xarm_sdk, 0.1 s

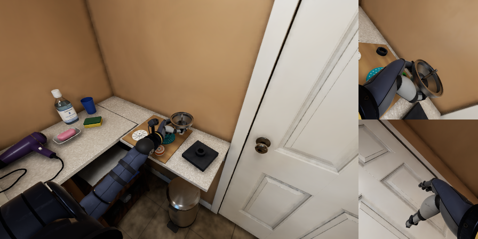R 519 -396 474, 98 22 2, 21 -96 18, 96, tips 15 -12 123, 21 106 124, 4 106 125, -13 107 122, -28 104 102. L 595 347 127, 80 -57 -20, -57 -82 4, 58, tips 15 -10 124, 24 -84 126, 6 -82 125, -10 -43 56, -22 -42 50. Base. Head 33 38. Camera 123 48 597, 66 43 -61, 55 -84 0
right.set_servo_cartesian([519.0, -396.4, 473.7, 84.2, -79.8, 108.4])
right.set_gripper_position(850)
right.move_thumb(14.9, -12.0, 123.1)
right.move_index(21.1, 105.7, 124.2)
right.move_middle(3.9, 106.3, 125.3)
right.move_ring(-12.6, 106.7, 121.6)
right.move_little(-28.2, 104.4, 102.2)
left.set_servo_cartesian([595.3, 346.8, 127.2, 168.0, -78.0, -23.2])
left.set_gripper_position(513)
left.move_thumb(14.6, -9.7, 124.2)
left.move_index(23.8, -83.5, 125.7)
left.move_middle(5.9, -81.9, 125.0)
left.move_ring(-9.9, -43.0, 55.6)
left.move_little(-21.9, -42.0, 50.5)
base.move(0.0, 0.0, 0.0)
head.move(33.1, 37.8)

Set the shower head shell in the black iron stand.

right.set_servo_cartesian([518.6, -396.8, 473.7, 84.0, -79.8, 108.6])
left.set_servo_cartesian([584.5, 294.1, 125.1, 167.8, -77.9, -24.8])
left.set_gripper_position(383)
left.move_thumb(17.4, -40.4, 118.4)
left.move_index(23.1, -68.7, 124.5)
left.move_middle(5.8, -67.7, 122.1)
left.move_ring(-10.0, -43.3, 55.5)
left.move_little(-21.6, -42.0, 50.4)
base.move(-0.1, 0.0, 0.0)
